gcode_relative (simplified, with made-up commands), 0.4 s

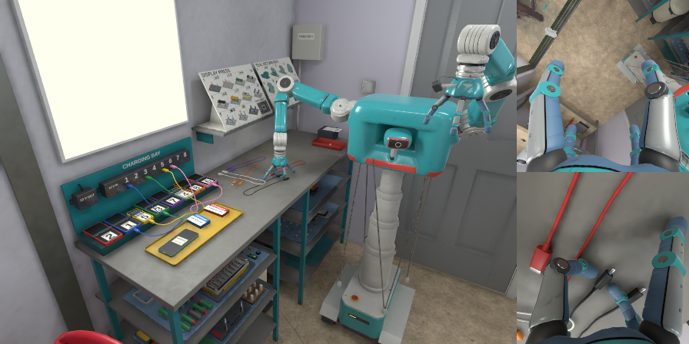R 204 -525 0, 0 -1 -100, 47 88 -1, 23, tips 0 -18 111, 95 0 110, 0 18 111, -96 0 108. L 538 218 488, 0 -1 -100, 0 -100 1, 126, tips 0 73 123, 73 0 123, 0 -73 123, -73 0 123. Base. Camera 1528 234 741, -75 -51 -42, -55 83 -2

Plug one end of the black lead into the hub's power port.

T1 G91 G1 X-0.6 Y0.1 Z0.4 A0.0 B0.0 C0.0 S16.6
T1 M100 (thumb) 0.0 5.2 -0.5
T1 M100 (middle) 0.0 -4.3 -0.4
